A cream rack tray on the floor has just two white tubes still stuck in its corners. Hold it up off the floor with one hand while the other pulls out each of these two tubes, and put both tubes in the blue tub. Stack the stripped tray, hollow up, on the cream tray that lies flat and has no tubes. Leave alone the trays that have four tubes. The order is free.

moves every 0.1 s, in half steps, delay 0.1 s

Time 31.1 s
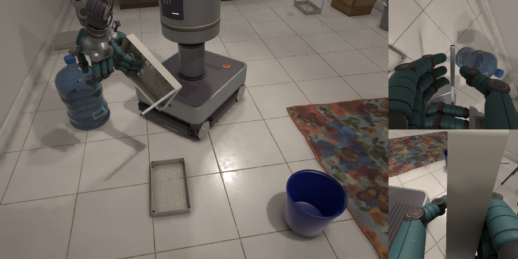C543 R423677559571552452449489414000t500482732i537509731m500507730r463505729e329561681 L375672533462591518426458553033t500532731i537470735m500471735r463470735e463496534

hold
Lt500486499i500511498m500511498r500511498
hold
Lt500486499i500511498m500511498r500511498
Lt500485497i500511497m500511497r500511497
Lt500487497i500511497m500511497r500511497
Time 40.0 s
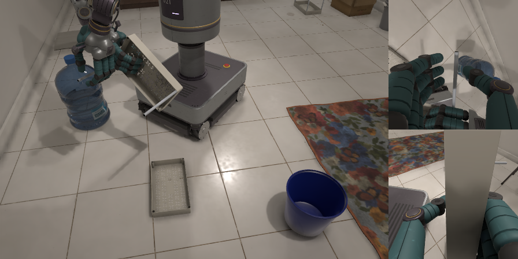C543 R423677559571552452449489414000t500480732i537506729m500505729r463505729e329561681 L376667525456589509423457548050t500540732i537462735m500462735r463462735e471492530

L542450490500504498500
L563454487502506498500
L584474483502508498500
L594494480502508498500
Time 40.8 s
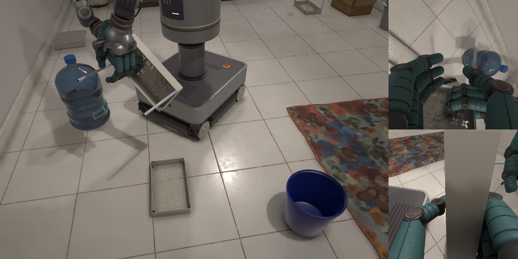C543 R423677559571552452449489414000t500480732i537506729m500505729r463505729e329562681 L403660520458590513426458553050t500540732i537462735m500462735r463462735e490483526

R500496502 L508500501
hold
hold
L474486510t500494500i500505500m500505500r500505500e474500508
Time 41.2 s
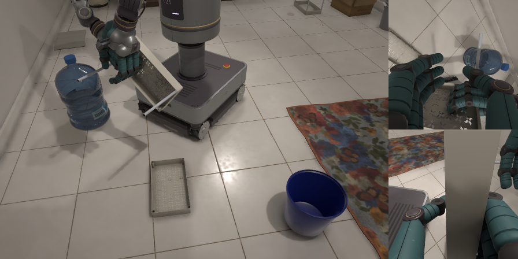C543 R423677559571552452449489414000t500480732i537506729m500505729r463505729e329561681 L405661520459590514426458553050t500540732i537462735m500462735r463462735e493483525

R502496500 L448478520502498498500
L429474528i500506500m500505500r500505500
L427478529500498498500t500495500i500505500m500505500r500505500
L429484528500498498500t500495498i500503499m500503499r500502499
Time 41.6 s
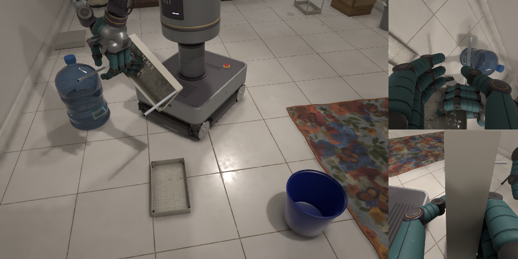C543 R423677559571552452449489414000t500480732i537506729m500505729r463505729e329561681 L395657523459590515426458552040t500535732i537467735m500467735r463467735e486482529

L438496525t500498500i500502500m500502500r500502500
L450510523500498500500t500496499i500502500m500502500r500501500
L465518519500498500500t500493498i500504499m500503499r500503499
L480512511t500499500i500501500m500501500r500500501
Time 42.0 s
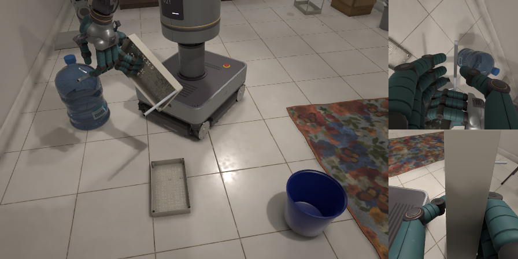C543 R423677559571552452449489414000t500480732i537506729m500505729r463505729e329561681 L382658528461591515424459550033t500531731i537470735m500470734r463470734e473482535

Lt500502501i500499500r500500501
L502496500500500502500r500499501
Lt500503501
hold
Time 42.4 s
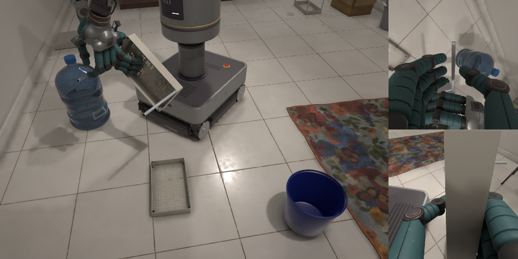C543 R423677559571552452449489414000t500480732i537506729m500505729r463505729e329561681 L380659529461591515424459550032t500531732i537471734m500471734r463470735e470484535

hold
hold
L504496499
hold
hold
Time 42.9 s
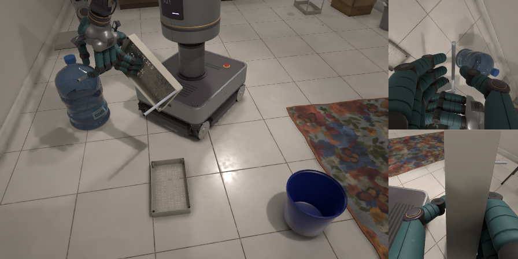C543 R423677559571552452449489414000t500480732i537506729m500505729r463505729e329561681 L381659529460591515424458550033t500532732i537470734m500471734r463470735e470484535

L502496500
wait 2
L493512503
L485528506
L482540509
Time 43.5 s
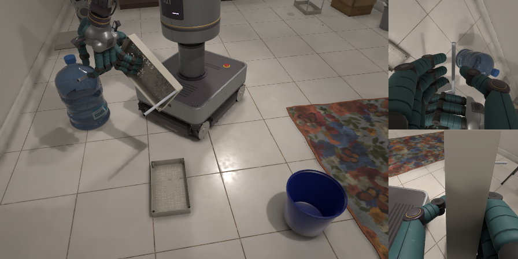C543 R423677559570552452449489414000t500480732i537506729m500505729r463505729e329561681 L379662530461591516424458550033t500532732i537470734m500471734r463470735e469487534

L483536507500500500500
L485530508
L489522506
L495512505
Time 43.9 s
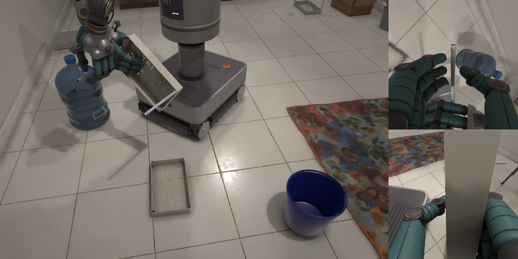C543 R423677559571552452449489414000t500480732i537506729m500505729r463505729e329561681 L376669531461591516424458551033t500532732i537470734m500471734r463470735e465492534

hold
hold
hold
hold
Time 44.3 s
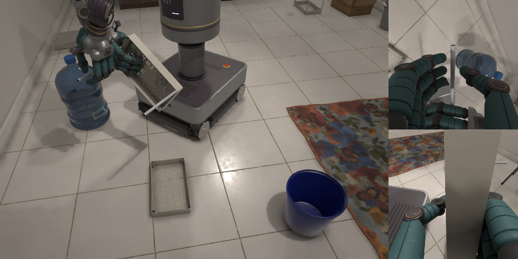C543 R423677559571552452449489414000t500480732i537506729m500505729r463505729e329561681 L375670531461591516424458550033t500532732i537470734m500471734r463470735e464494534

hold
hold
L500496500
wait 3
Lt500485498i500510498m500510498r500511497
hold
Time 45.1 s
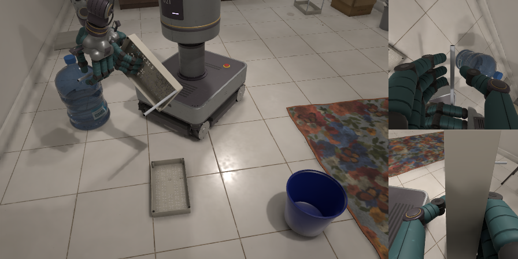C543 R423677559571552452449489414000t500480732i537506729m500505729r463505729e329561681 L375670531461591516424458550033t500532732i537470734m500471734r463470735e464494534

Lt500485498i500510498m500510498r500511498
Lt500485497i500510498m500510498r500510498
Lt500487497i500510498m500510498r500509498
Lt500484496i500510498m500510498r500510498
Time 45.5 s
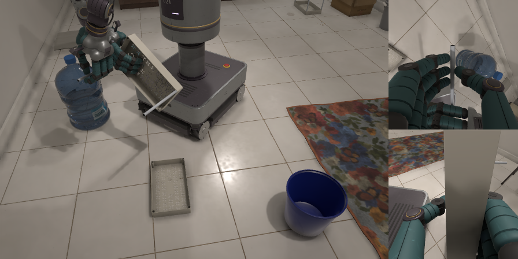C543 R423677559571552452449489414000t500480732i537506729m500505729r463505729e329561681 L375670531461591516424458551008t500517730i537481733m500481733r463481733e464494534

Li500511497m500511497r500510497
Lt500483494
Lt500480492
Lt500478490
Lt500477488
hold
L502496500
L505490495497496504500
L506484487495494505500
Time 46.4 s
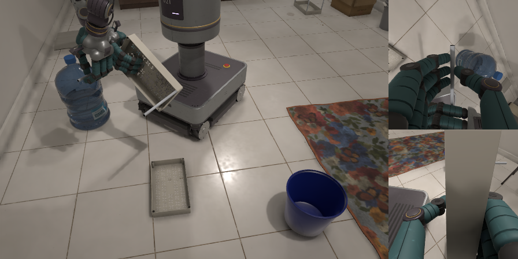C543 R423677559571552452449489414000t500480732i537506729m500505729r463505729e329562681 L375670531461591516424458550006t500516731i537482734m500481734r463481734e464494534

L509480481493492505500
Rt500509499i500498500m500498500r500498500 L505478483493492505500
Rt500515497i500497500m500497499r500495499 L505480483493492505500
Rm500495499r500492498 L500482484493496505500
